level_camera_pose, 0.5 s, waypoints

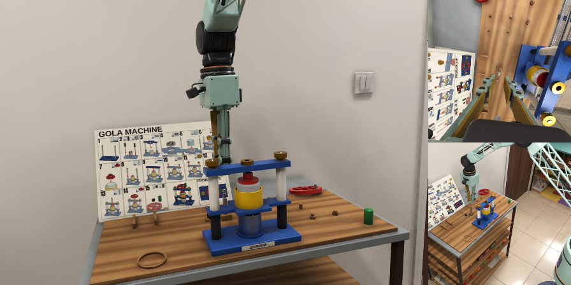R 10 219 857, 0 100 -1, 26 -1 -96, 28. Base. Camera 1270, -1 18 98, 100 6 0
R503555464500600499526499404028 B500500500

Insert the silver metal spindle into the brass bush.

R503573465500600500524500403028
